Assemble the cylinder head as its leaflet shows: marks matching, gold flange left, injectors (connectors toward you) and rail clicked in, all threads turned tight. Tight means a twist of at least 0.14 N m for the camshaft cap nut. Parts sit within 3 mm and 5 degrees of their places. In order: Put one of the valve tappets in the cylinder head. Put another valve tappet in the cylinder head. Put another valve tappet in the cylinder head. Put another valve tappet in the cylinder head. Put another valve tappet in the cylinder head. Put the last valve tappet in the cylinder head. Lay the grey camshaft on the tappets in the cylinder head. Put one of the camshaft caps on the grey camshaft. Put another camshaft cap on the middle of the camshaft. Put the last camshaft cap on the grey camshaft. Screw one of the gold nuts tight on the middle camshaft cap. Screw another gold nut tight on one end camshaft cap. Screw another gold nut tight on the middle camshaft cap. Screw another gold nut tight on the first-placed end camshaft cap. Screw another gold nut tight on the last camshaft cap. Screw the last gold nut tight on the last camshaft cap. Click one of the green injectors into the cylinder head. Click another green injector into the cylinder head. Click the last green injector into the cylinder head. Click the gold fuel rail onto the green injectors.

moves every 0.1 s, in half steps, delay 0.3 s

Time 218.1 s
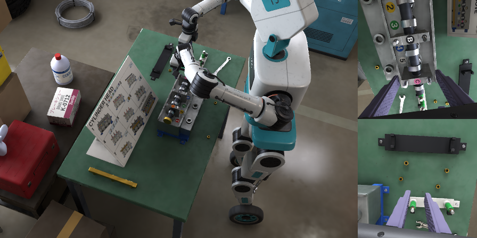C556 R526905616500600500543500590032e586834662 L525895568508597522406500534083e535801485

R476544474500484500500 L501456487497500501500
R469558463500478500500 L503456465496500500460
R468566460500474500500 L505462431493500502460
R471566463500476500500e460522470 L507474398492500503460e515456422
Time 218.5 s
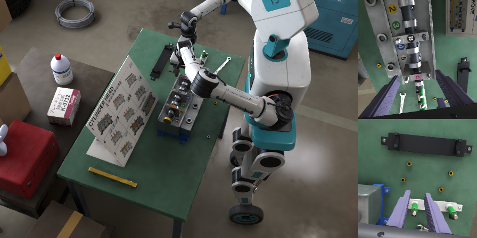C556 R523910612500600500535500594032e581837659 L525888567507598521406500534083e536798483

R480558473500484500500 L508488377492500503500e518460406
R489544485499492502500 L509502369491500501500e520474401
R496530494499496502500 L510512367491500501466e523486404
R498516499 L510522367491500501500e526496403
